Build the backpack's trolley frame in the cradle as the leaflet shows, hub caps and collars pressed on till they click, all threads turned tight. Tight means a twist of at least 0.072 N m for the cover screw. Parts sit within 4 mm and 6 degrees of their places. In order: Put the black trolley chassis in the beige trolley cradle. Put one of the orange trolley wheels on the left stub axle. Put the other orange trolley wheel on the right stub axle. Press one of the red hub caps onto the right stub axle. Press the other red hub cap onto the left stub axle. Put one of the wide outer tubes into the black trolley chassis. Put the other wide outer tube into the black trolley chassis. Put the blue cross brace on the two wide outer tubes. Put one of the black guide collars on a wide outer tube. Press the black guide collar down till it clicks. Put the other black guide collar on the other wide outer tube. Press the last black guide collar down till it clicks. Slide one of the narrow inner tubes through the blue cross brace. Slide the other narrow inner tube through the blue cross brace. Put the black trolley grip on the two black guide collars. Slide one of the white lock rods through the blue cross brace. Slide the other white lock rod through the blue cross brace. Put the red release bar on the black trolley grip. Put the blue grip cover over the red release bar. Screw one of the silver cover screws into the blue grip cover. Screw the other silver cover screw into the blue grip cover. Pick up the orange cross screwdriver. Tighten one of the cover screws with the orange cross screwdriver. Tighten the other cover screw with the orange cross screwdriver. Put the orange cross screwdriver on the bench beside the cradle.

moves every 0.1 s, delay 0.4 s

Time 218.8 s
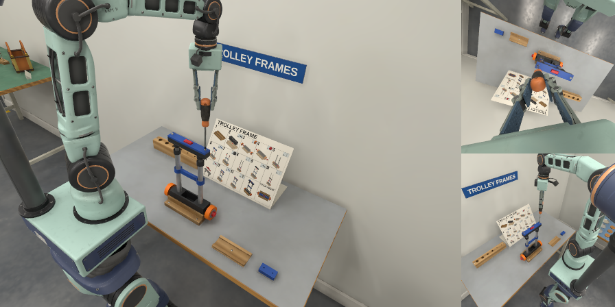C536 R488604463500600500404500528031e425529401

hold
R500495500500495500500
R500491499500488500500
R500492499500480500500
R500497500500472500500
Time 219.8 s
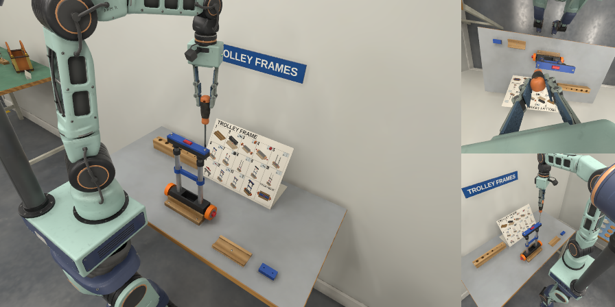C536 R488601463500600500400500501031e425529401

R499500500500441500500
R499499499500442500500
R499500499500441500500
R499500499500442500500
R500500499499442499500
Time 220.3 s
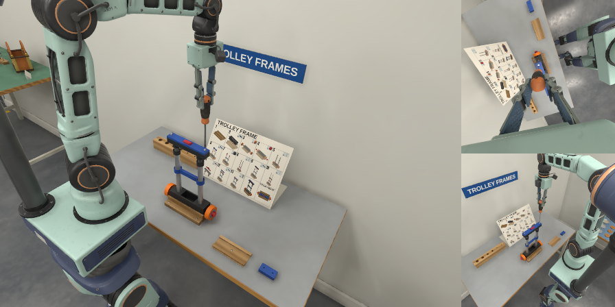C536 R487601463500600500453500412031e425529400

R500500499499442499500
R500500499500442500500
R501500499500442501500
R501500499500442500500
R501501499500441500500
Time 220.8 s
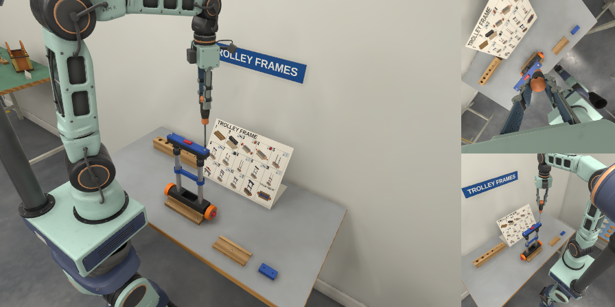C536 R487601462500600500567500426031e424529400

R500500499500442500500
R501500500500442499500
R501500500500441499500
R500501500499442500500
R501501501499446500500
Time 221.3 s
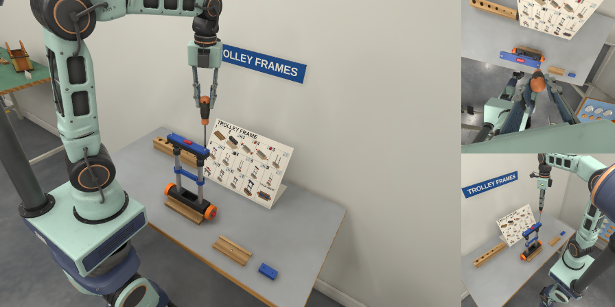C536 R488602462500600500596500526031e424529400

R501500501500466500500
hold
hold
R500500500500500500500
R500500500
